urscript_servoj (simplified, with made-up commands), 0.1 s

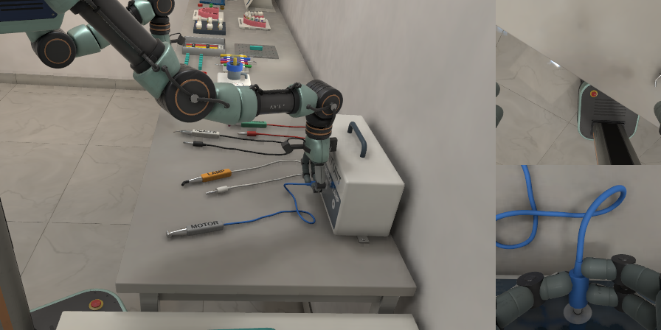R joints 33 12 53 9 -82 -71, 593 -360 47, 7 -4 -100, 44 90 0, 7, tips 0 -13 129, 12 10 130, -12 12 130. L joints 11 -1 103 -1 -113 90, 460 234 129, 0 0 -100, 0 -100 0, 126, tips 0 75 145, 12 -74 147, -12 -74 147. Torso joints 886. Base. Camera -82 -992 655, 51 68 -53, 83 -55 8
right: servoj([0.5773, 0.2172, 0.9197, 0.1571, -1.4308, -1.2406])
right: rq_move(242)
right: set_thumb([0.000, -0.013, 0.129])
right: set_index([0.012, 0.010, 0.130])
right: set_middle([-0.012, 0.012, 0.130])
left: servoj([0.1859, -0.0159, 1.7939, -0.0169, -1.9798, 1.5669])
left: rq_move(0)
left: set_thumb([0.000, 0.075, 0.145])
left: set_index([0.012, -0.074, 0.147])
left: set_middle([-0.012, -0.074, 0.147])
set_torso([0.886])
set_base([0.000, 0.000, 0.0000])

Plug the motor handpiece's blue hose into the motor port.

right: servoj([0.6687, 0.2205, 0.7670, 0.1477, -1.3610, -1.2671])
right: rq_move(255)
right: set_thumb([0.000, 0.006, 0.116])
right: set_index([0.012, -0.005, 0.121])
right: set_middle([-0.012, -0.004, 0.121])
left: servoj([0.1973, -0.0213, 1.7749, -0.0242, -1.9759, 1.5654])
set_base([0.000, 0.000, -0.0001])
